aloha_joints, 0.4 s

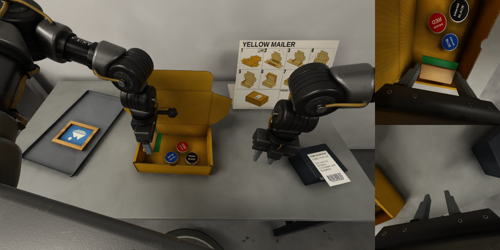R joints 102 22 -112 119 -70 2 6, 439 -155 108, 0 0 -100, -1 -100 0, 35. L joints 101 33 -114 126 -70 -3 -79, 421 227 95, 0 0 -100, -98 -20 0, 79. Torso joints 705. Base. Head 14 52. Camera 124 17 614, 60 16 -78, 25 -97 0
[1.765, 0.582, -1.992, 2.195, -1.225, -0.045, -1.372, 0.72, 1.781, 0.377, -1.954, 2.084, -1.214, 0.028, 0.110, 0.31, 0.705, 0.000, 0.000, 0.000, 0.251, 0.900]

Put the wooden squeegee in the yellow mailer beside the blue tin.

[1.599, 0.557, -2.033, 2.087, -1.165, -0.196, -1.455, 0.63, 1.781, 0.379, -1.954, 2.086, -1.214, 0.027, 0.109, 0.31, 0.705, 0.000, 0.000, 0.000, 0.250, 0.900]
